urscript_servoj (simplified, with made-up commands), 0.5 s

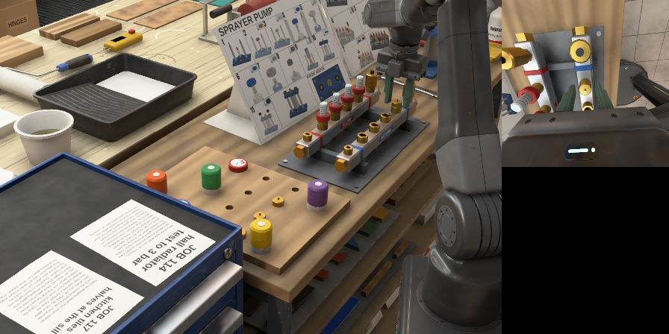R joints 66 38 74 0 69 -134, 221 -521 97, 0 0 -100, -93 38 0, 37. Torso joints 408. Base. Camera 230 1045 846, 19 -83 -53, -97 -22 0
servoj([1.1502, 0.6559, 1.2872, 0.0000, 1.1990, -2.3313])
rq_move(169)
set_torso([0.408])
set_base([0.000, 0.000, 0.0000])

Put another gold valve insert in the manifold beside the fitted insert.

servoj([1.1139, 0.5623, 1.2539, 0.0002, 1.3268, -2.2950])
rq_move(162)
set_base([0.000, 0.000, -0.0001])
